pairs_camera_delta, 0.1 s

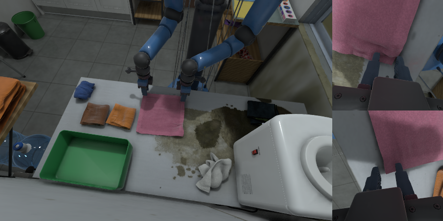R -123 -115 907, -4 54 84, -14 83 -54, 30. L 98 -79 888, -3 53 85, 5 -85 53, 30. Base. Camera 1540, 2 -46 -89

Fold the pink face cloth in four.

R: position x=+0 y=+0 z=+0 | L: position x=+0 y=-3 z=+4 rotation rx=-0.3 ry=+1.2 rz=+1.6 | base forward=+0 left=+0 turn_left=+0.0
